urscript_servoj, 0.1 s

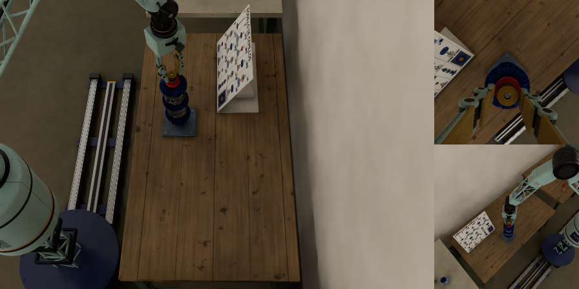R joints 50 44 109 1 28 92, 509 -564 375, 0 0 -100, -61 80 0, 48. Torso joints 341. Base. Camera -522 -760 1712, 47 1 -88, 1 -100 -1
servoj([0.8690, 0.7615, 1.8950, 0.0093, 0.4860, 1.6142])
rq_move(186)
set_torso([0.341])
set_base([0.000, 0.000, 0.0000])

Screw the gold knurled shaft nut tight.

servoj([0.8687, 0.7620, 1.8938, 0.0076, 0.4882, 1.2667])
